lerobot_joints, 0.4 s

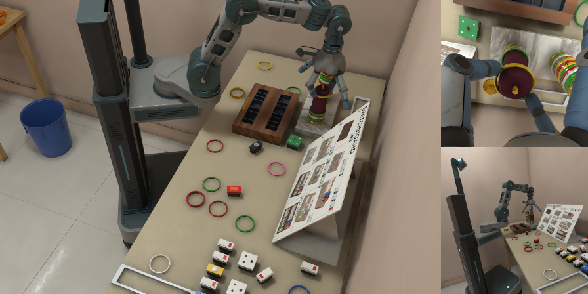R joints 49 -38 18 89 0 74 -36, 562 -196 182, 0 0 -100, 90 43 0, 55, tips 0 -37 157, 114 0 147, 0 37 158, -114 0 146. Torso joints 521. Base. Camera 83 -1279 1134, 8 67 -74, 99 -12 0
{"j1.pos": 48.7, "j2.pos": -38.4, "j3.pos": 18.0, "j4.pos": 88.6, "j5.pos": -0.1, "j6.pos": 73.6, "j7.pos": -36.0, "grip.pos": 34, "thumb_x.pos": 0.0, "thumb_y.pos": -37.4, "thumb_z.pos": 157.3, "index_x.pos": 113.7, "index_y.pos": 0.0, "index_z.pos": 146.6, "middle_x.pos": 0.0, "middle_y.pos": 36.5, "middle_z.pos": 157.6, "ring_x.pos": -113.7, "ring_y.pos": 0.0, "ring_z.pos": 146.4, "t1.pos": 521.4, "forward.pos": 0.0, "left.pos": 0.0, "turn_left.pos": 0.0}

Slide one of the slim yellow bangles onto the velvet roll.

{"j1.pos": 49.7, "j2.pos": -39.9, "j3.pos": 22.2, "j4.pos": 96.6, "j5.pos": 0.0, "j6.pos": 61.3, "j7.pos": -35.5, "grip.pos": 25, "thumb_x.pos": 0.0, "thumb_y.pos": -35.1, "thumb_z.pos": 156.8, "index_x.pos": 114.2, "index_y.pos": 0.0, "index_z.pos": 146.1, "middle_x.pos": 0.0, "middle_y.pos": 32.6, "middle_z.pos": 156.7, "ring_x.pos": -114.2, "ring_y.pos": 0.0, "ring_z.pos": 146.0, "t1.pos": 521.4, "forward.pos": 0.0, "left.pos": 0.0, "turn_left.pos": 0.0}
